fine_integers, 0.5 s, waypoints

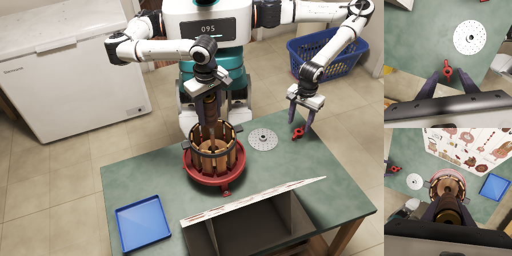R 475 -11 301, 0 0 -100, 55 -84 0, 50. L 329 338 73, 3 -2 -100, -68 -73 0, 62. Base. Camera 1183 17 1035, -67 -9 -74, -1 99 -11
47519,-1057,30053,30101,8946,-62,5006,32945,33766,7306,29147,-11487,513,6244,0,0,0

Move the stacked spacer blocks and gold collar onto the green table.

47512,-1029,30937,30091,8977,-58,4085,35096,26191,19524,24160,-17994,2336,5844,7,-1,1
